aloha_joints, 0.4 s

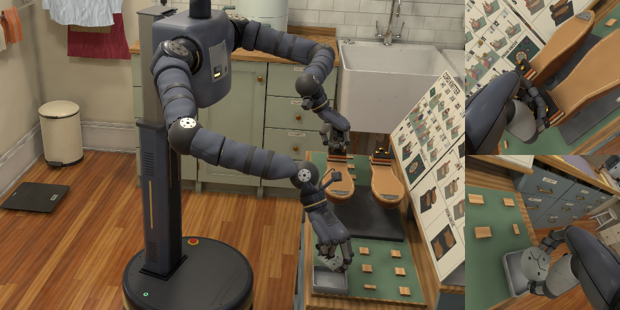R joints 61 54 -69 67 48 -53 50, 661 -475 85, 0 0 -100, 89 -46 0, 54, tips 15 11 124, 23 81 125, 6 80 125, -10 43 56, -22 42 51. L joints 79 12 -89 98 42 -92 92, 540 -36 172, 1 0 -100, -99 -13 -1, 0, tips 17 -40 106, 19 -50 107, 7 -44 67, -9 -40 59, -21 -40 54. Torso joints 710. Base. Camera 877 -1618 923, -36 82 -44, 91 41 3
[1.380, 0.208, -1.552, 1.706, 0.731, -1.609, 1.612, 0.00, 0.017, -0.040, 0.106, 0.019, -0.050, 0.107, 0.007, -0.044, 0.067, -0.009, -0.040, 0.059, -0.021, -0.040, 0.054, 1.069, 0.935, -1.212, 1.161, 0.837, -0.933, 0.873, 0.57, 0.015, 0.011, 0.124, 0.023, 0.081, 0.125, 0.006, 0.080, 0.125, -0.010, 0.043, 0.056, -0.022, 0.042, 0.051, 0.710, 0.000, 0.000, 0.000]

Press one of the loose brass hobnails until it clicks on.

[1.391, 0.209, -1.539, 1.707, 0.747, -1.619, 1.599, 0.00, 0.018, -0.047, 0.103, 0.020, -0.045, 0.103, 0.007, -0.045, 0.063, -0.010, -0.041, 0.057, -0.021, -0.041, 0.052, 1.069, 0.937, -1.212, 1.164, 0.837, -0.934, 0.874, 0.42, 0.016, 0.036, 0.120, 0.022, 0.070, 0.124, 0.006, 0.068, 0.123, -0.010, 0.043, 0.056, -0.021, 0.041, 0.052, 0.709, 0.000, 0.000, 0.000]
